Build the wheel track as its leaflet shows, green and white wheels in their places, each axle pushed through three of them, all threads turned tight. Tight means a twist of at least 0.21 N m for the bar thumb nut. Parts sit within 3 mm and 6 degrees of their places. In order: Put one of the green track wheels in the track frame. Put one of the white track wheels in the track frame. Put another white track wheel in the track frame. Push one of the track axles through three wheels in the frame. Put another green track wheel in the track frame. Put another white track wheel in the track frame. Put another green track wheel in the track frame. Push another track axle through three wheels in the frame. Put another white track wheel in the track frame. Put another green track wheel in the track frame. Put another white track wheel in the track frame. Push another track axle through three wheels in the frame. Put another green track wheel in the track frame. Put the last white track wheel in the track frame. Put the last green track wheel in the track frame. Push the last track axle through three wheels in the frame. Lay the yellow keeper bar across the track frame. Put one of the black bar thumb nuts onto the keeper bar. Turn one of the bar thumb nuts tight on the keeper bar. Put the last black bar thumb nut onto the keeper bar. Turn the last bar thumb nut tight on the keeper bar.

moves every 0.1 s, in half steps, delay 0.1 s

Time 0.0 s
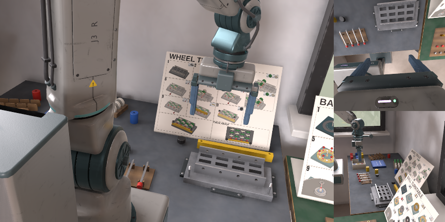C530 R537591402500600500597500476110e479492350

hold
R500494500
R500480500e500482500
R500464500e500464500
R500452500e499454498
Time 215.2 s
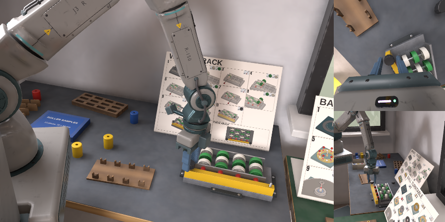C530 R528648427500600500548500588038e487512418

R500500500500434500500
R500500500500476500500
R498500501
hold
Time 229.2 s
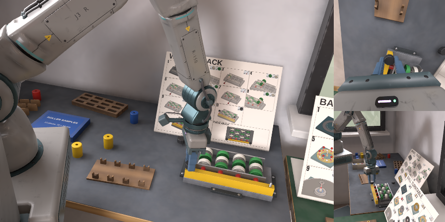C530 R528649427500600500489500599028e491512408

R500500500500508500500
R500500500500546500500
R500500500501586502500
R500500500501606502500
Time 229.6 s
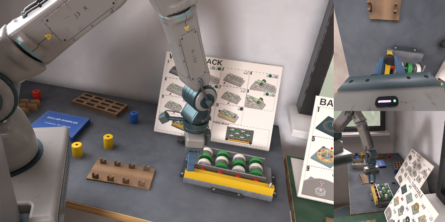C530 R528649427500600500512500599028e491512409

R500500500500610500500
R500500500500612500500
R500500500500612500500
R500500500500610500500e481504542
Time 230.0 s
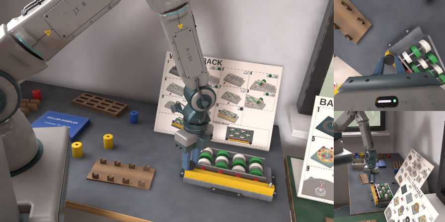C530 R528649427500600500580500560028e488512416

R500500500500610500500
R500500500500610500500
R500500500500610500500
R500500500500610500500
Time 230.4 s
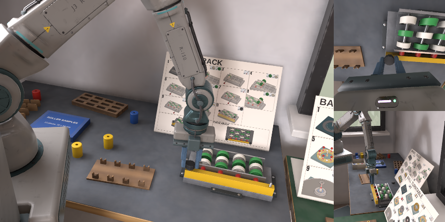C530 R528649427500600500598500483028e484514425

R500498500501610502500e481514545
R500498500501610502500
R498498501500610500500
R498500501500610500500
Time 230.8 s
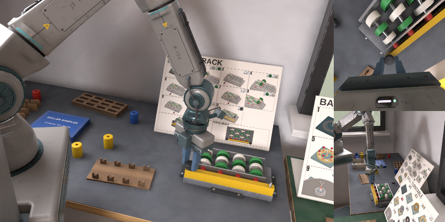C530 R528649427500600500555500416028e480516434

R500498500500610500500
R500498500500610500500
R500498500500610500500
R500498500500610500500
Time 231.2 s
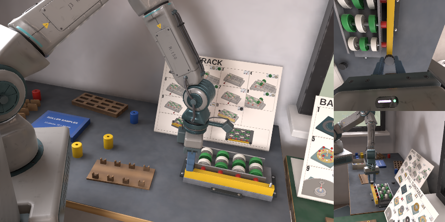C530 R528649427500600500477500403028e476520442

R500498500500610500500e480526536
R498498501500610500500
R498498501500610500500
R498498501500612500500
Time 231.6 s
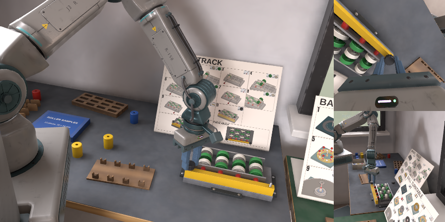C530 R528649427500600500414500449028e472526450

R498498501500610500500
R500498500500596500500e487522525
R499498498500582500500
R499500498500576500500
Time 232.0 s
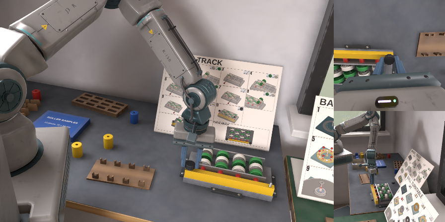C530 R529649428500600500402500519029e469531455

R499500498500574500500
R497500499500574500500
R497500499500574500500e487520517
R497500499500574500500
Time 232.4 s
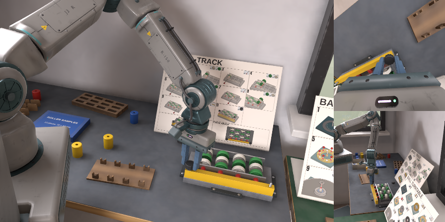C530 R529648427500600500425500566029e468533458

R497500499500570500500
R497500499500546500500
hold
hold
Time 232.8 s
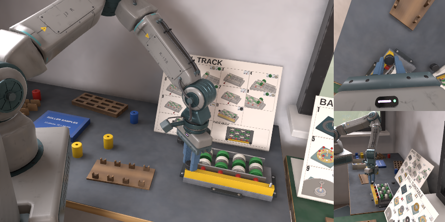C530 R528648427500600500455500589028e466537460

hold
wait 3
R500500500500530500500
R500500500500554500500
R500500500500544500500
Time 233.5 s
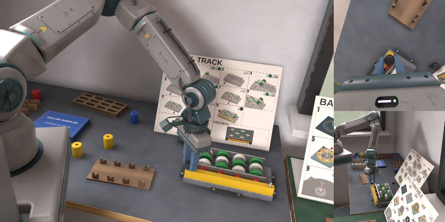C530 R528648427500600500462500593028e466537460

hold
hold
hold
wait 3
R500500500500502500514
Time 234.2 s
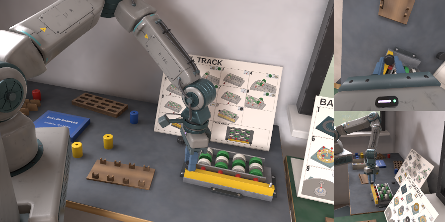C530 R528648427500600500480500598028e466538461

hold
hold
hold
R498492501
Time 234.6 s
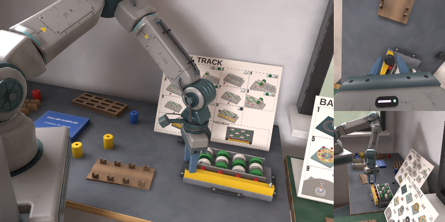C530 R528648427500600500481500598042e466538461

R498480501500498500500
R500476507500482500500
R501484516500458500500e490488499
R499494524500440500500e491490501
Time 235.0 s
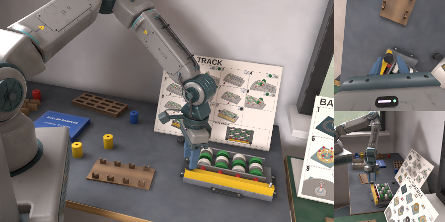C530 R528645428500600500472500596042e464535461

R498498527500430500500e494490499
R497500530500426500500
R497500530500426500500
R500500531500428500500
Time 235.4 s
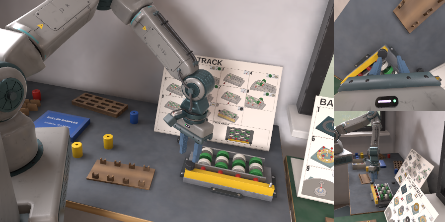C530 R528645434500600500428500569042e463533460

R499500529500428500500
R499500529500428500500
R499500529500428500500e498492497
R498500527500426500500e498492497
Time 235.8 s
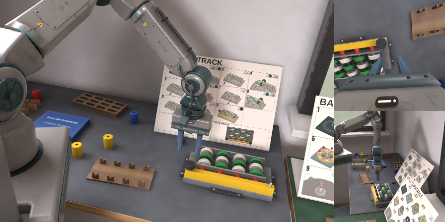C530 R528645441500600500403500523042e462530459

R497500530500426500500
R497498530500428500500
R499500529500428500500
R499500529500428500500
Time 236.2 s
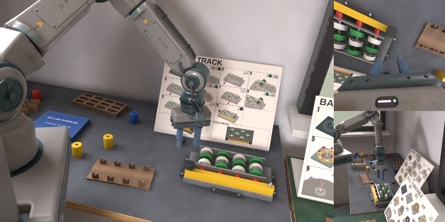C530 R527645447500600500405500470042e462528458

R499500529500428500500
R497500530500428500503
R496500528500426500500
R499500529500426500500e503494493
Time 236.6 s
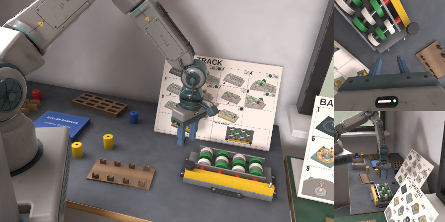C530 R527645453500600500434500425045e463526456

R499500529500428500500e504496495
R497500530500428500500e506496494
R499498529500428500500
R498500527500428500500
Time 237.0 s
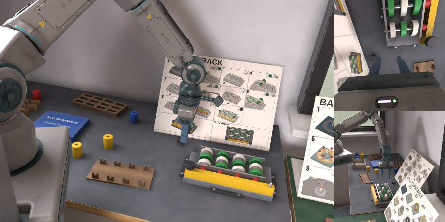C530 R526645459500600500482500402045e464524455

R499500529500428500500
R497500530500426500500
R497500530500426500500
R498500527500428500500
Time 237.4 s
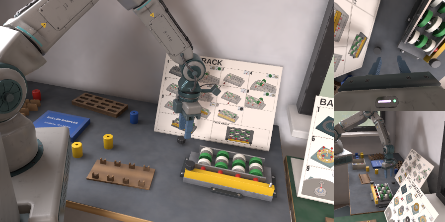C530 R526645465500600500536500407045e466523453

R498500527500428500500
R499498529500428500500
R499500529500428500500
R498502527500432500500
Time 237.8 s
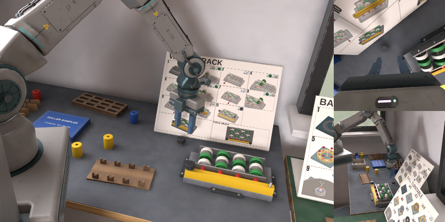C530 R526645471500600500578500438045e468523450

R498506523500440500500e509508499
R500514519502456499500
R498526513500474500500
R500532504500488500500
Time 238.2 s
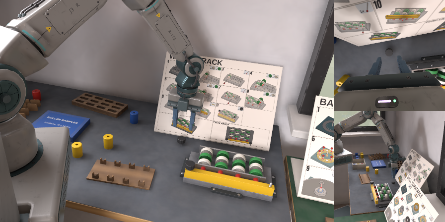C530 R526647476500600500596500472045e471524450

R498536501
R499530498
hold
hold
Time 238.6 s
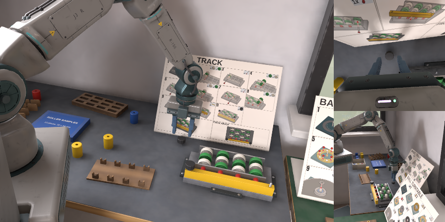C530 R525654476500600500597500476045e473529451

hold
hold
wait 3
R500518500500522500500
R501534502500540500500
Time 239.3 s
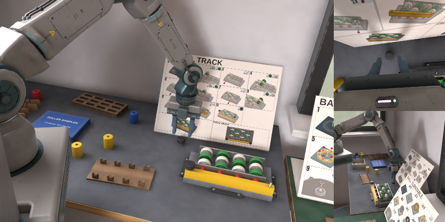C530 R525654476500600500597500475045e473529451

R501538502500532500500
R500528500500512500472
R499514498
hold
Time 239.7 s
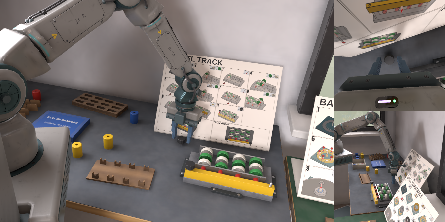C530 R525660476500600500590500457039e474534454

hold
R500502500
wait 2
R500488500
R500468500
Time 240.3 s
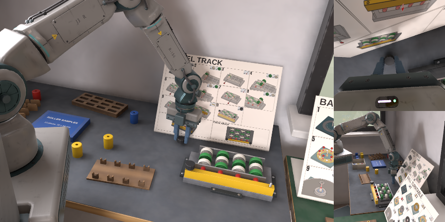C530 R525661476500600500590500457028e474534454

R502432499
R506408494500496500500
R524418474500480500500
R547446450500460500500
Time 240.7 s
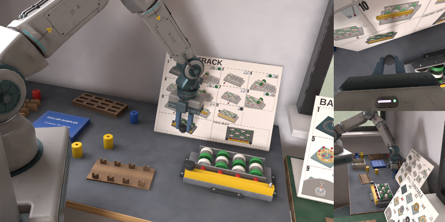C530 R526646475500600500591500459028e471526451

R570474426500444500500e547486447
R580490416500436500500e560498442
R582498412500432500500
R584498411499432498500
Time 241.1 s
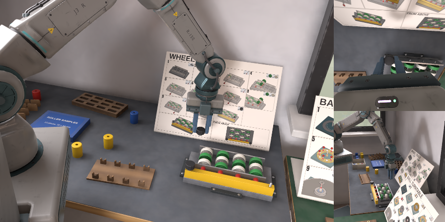C530 R541641460500600500600500500028e479521440

R583498409499432498500
R582496412499432498500
R584496411500432500500
R584498411500432500500
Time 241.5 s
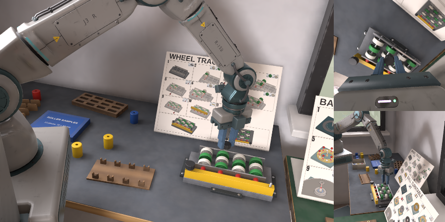C530 R559640441500600500588500548028e493524425

R584498411502432499500
R582496412501432497500
R584496411499432498500
R576498418499436498500
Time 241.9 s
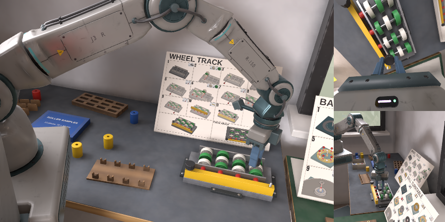C530 R576640422500600500553500585028e504531408

R547500447500458500500
R516498481
hold
hold
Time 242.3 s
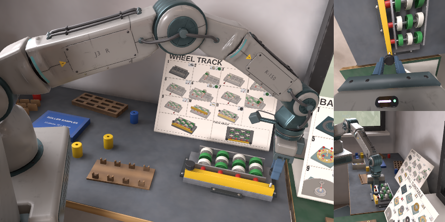C530 R585639413500600500531500595028e509539399

hold
hold
hold
R500518500
R500536500
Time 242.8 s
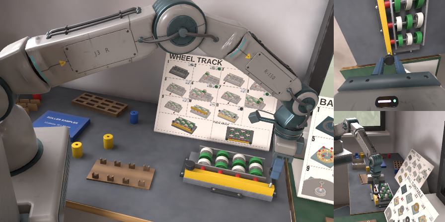C530 R585639413500600500531500595028e509539399

R500536500
R500524500
R500516500
R500516500
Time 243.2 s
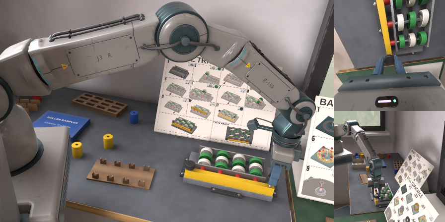C530 R585646413500600500531500595028e510543399

R500510500
hold
hold
hold
R500502500500546500500
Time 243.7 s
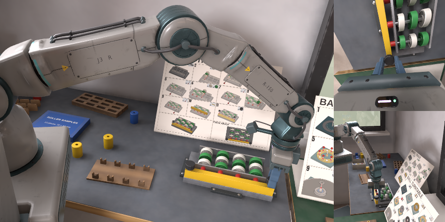C530 R585648413500600500531500595028e511544399

R500502500500592500500
R500502500500612500500e492502533
R500502500500614500500
R500502500500614500500
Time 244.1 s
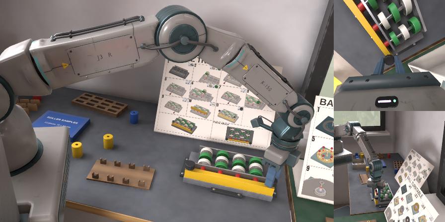C530 R585648413500600500575500567028e510544403

R500502500500614500500
R500502500500614500500
R500502500500614500500
R500502500500614500500
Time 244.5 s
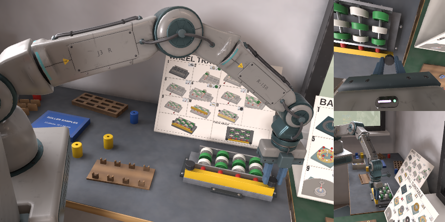C530 R585648413500600500599500490028e509545409

R499502498500616500500
R499502498500614500500
R499502498500614500500
R500502500501614502500
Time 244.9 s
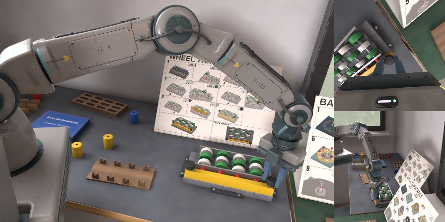C530 R585648413500600500559500419028e508547414

R498502501501614502500e494516525
R498502501502612499500
R498502501502612499500
R498502501502614499500
